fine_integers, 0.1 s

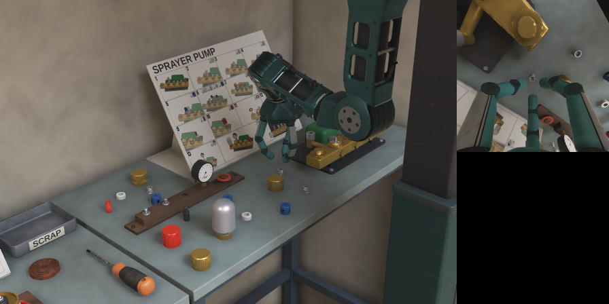R 363 -71 58, 0 0 -100, -28 96 0, 28, tips 0 -22 152, 19 11 152, -20 11 152. Base. Camera -550 897 707, 68 -59 -44, -67 -74 -3
36275,-7119,5792,-4446,31091,-10,2799,0,-2225,15245,1900,1097,15245,-1966,1135,15211,0,0,0

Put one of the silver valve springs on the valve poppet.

36274,-7118,5486,-4460,31092,15,2772,0,-2157,15247,1899,1123,15241,-2026,1181,15201,0,0,0
